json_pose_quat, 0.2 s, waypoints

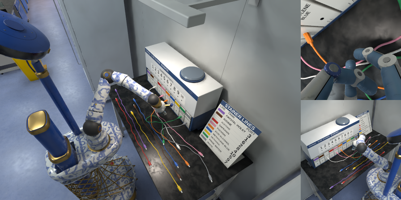R 577 -12 925, 45 22 -87, -77 -39 -50, 21, tips 0 28 102, 12 7 147, -12 7 147. Base. Camera 114 -739 1892, 31 64 -70, 88 -47 -3
{"arm": {"position": [0.577, -0.012, 0.925], "rotation": [0.218, -0.821, 0.508, -0.141], "gripper": 0.021, "thumb": [0.000, 0.028, 0.102], "index": [0.012, 0.007, 0.147], "middle": [-0.012, 0.007, 0.147]}, "base": [0.000, 0.000, 0.000]}

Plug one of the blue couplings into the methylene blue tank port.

{"arm": {"position": [0.557, 0.027, 0.922], "rotation": [0.230, -0.862, 0.436, -0.117]}}
